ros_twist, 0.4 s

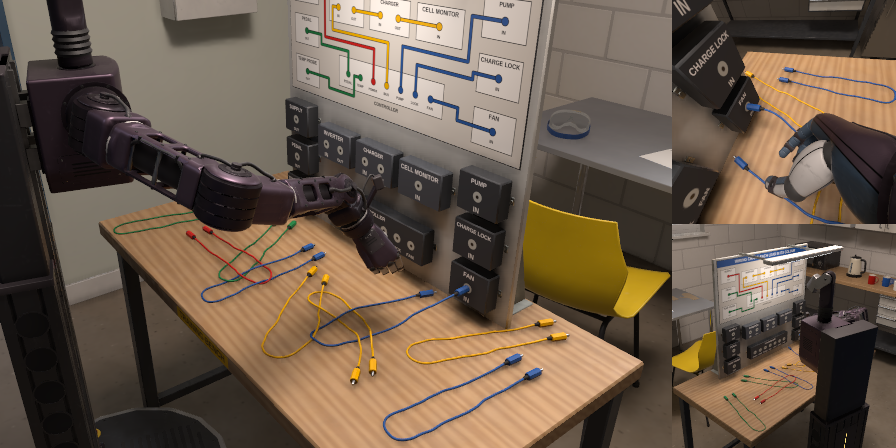R 569 -314 932, 53 47 -71, 19 -88 -44, 15, tips 12 20 104, 13 59 105, 6 36 62, -8 34 56, -18 33 50. Base. Camera 47 -1300 1568, 34 83 -45, 93 -38 0

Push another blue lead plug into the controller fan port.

twist: {linear: {x: -0.077, y: -0.001, z: -0.091}, angular: {x: -0.58, y: -0.19, z: -0.10}}
gripper: {position: 0.015}
thumb: {thumb_x: 0.000, thumb_y: 0.000, thumb_z: 0.000}
index: {index_x: 0.000, index_y: 0.000, index_z: 0.000}
middle: {middle_x: 0.000, middle_y: 0.000, middle_z: 0.000}
ring: {ring_x: 0.000, ring_y: 0.000, ring_z: 0.000}
little: {little_x: 0.000, little_y: 0.000, little_z: 0.000}
cmd_vel: {linear: {x: 0.000, y: 0.000}, angular: {z: 0.000}}
